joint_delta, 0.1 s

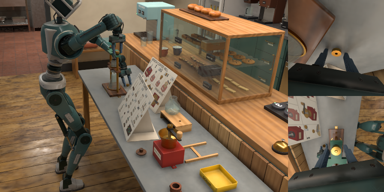R joints 127 28 -115 108 119 -76 147, 405 -91 339, 1 0 -100, -98 -21 -1, 47. L joints 72 21 -107 72 -95 41 -13, 532 43 18, 17 -35 -92, 91 41 1, 50. Torso joints 431. Base. Camera -238 -2161 982, 35 84 -42, 93 -37 3

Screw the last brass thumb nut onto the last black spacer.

L500500500500500500500467 B500500500
